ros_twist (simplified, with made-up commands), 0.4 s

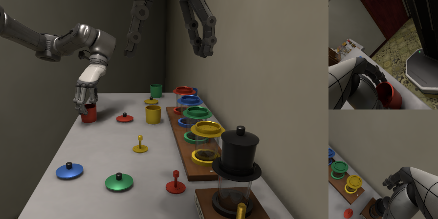R 684 -119 296, 0 0 -100, 94 34 0, 104, tips 9 -10 133, 25 112 135, 7 113 135, -11 113 131. L 403 291 48, -1 0 -100, 17 99 0, 52, tips 13 -16 134, 26 -84 135, 7 -84 135, -11 -44 71. Camera 704 -569 344, -4 95 -32, 100 5 2

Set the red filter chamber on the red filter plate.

right_twist: {linear: {x: 0.000, y: 0.000, z: 0.000}, angular: {x: 0.00, y: 0.00, z: 0.00}}
right_gripper: {position: 0.104}
right_thumb: {thumb_x: 0.000, thumb_y: 0.000, thumb_z: 0.000}
right_index: {index_x: 0.000, index_y: 0.000, index_z: 0.000}
right_middle: {middle_x: 0.000, middle_y: 0.000, middle_z: 0.000}
right_ring: {ring_x: 0.000, ring_y: 0.000, ring_z: 0.000}
left_twist: {linear: {x: 0.000, y: 0.001, z: -0.009}, angular: {x: 0.00, y: 0.00, z: 0.00}}
left_gripper: {position: 0.035}
left_thumb: {thumb_x: -0.002, thumb_y: -0.011, thumb_z: -0.002}
left_index: {index_x: -0.002, index_y: 0.007, index_z: -0.002}
left_middle: {middle_x: 0.000, middle_y: 0.006, middle_z: -0.002}
left_ring: {ring_x: 0.000, ring_y: 0.000, ring_z: 0.000}
